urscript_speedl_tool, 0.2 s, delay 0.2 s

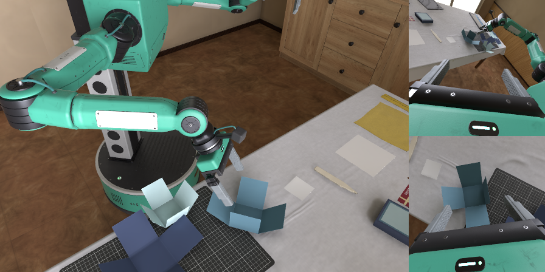R 65 609 478, 47 86 -21, -30 -7 -95, 110. L 263 405 1114, -27 35 -90, -92 -36 14, 110. Camera 1514, -1 68 73, 100 1 0

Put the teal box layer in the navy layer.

speedl(in_tool([-0.002, 0.005, 0.001, 0.00, 0.00, 0.00]), a=5) # right
rq_move(0) # right
speedl(in_tool([0.000, 0.000, 0.000, 0.00, 0.00, 0.00]), a=5) # left
rq_move(0) # left
